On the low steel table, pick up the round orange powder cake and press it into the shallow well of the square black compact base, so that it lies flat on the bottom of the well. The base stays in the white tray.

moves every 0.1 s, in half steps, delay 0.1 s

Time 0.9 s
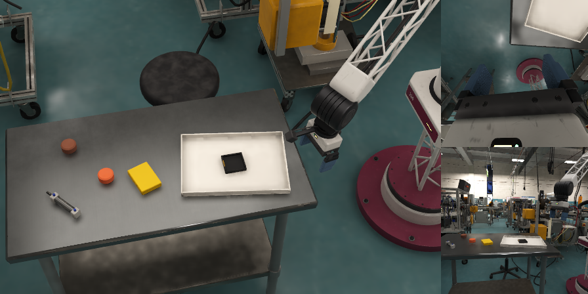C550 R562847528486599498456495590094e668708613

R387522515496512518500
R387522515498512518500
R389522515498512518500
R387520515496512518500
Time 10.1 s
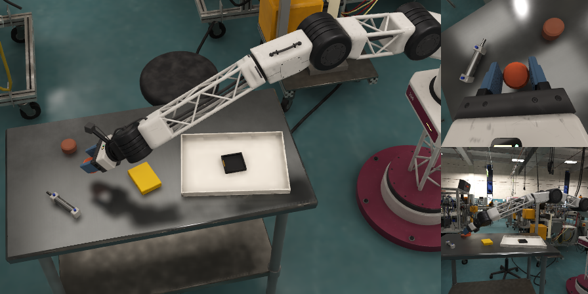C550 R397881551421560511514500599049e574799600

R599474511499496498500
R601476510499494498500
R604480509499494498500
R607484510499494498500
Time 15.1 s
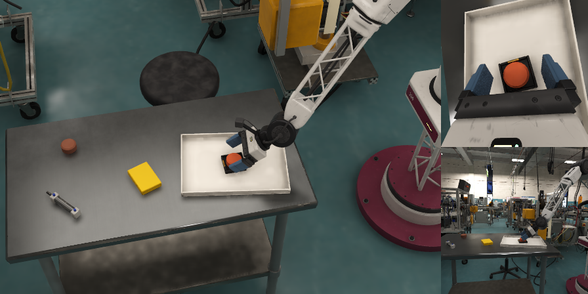C550 R506889563420560494493500600094e633739612

R543432502
R554430505
R561444506
R554456505
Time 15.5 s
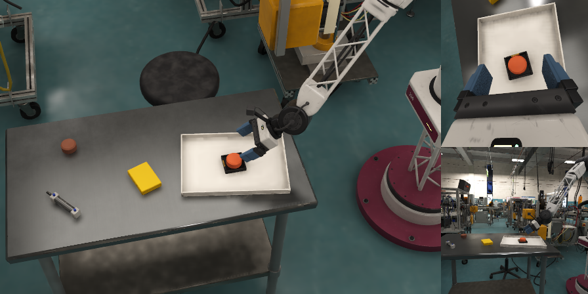C550 R516876563420560494492500600094e643729616

R543470502
R524486502
hold
hold
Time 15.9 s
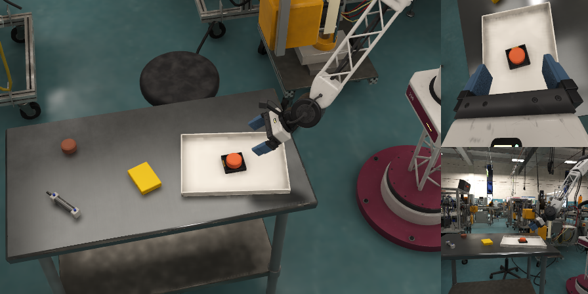C550 R523871564420560494492500600094e652723619

hold
R500500500
hold
hold
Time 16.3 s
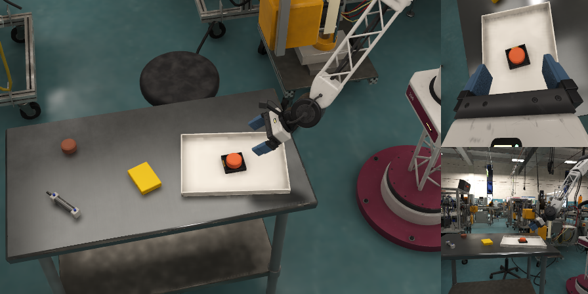C550 R523871564420560494493500600094e652723619

hold
hold
hold
hold
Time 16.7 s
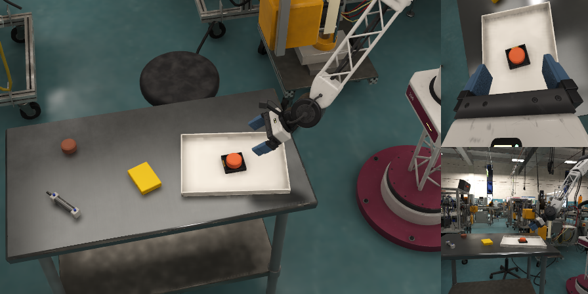C550 R523871564420560494493500600094e652723619

done
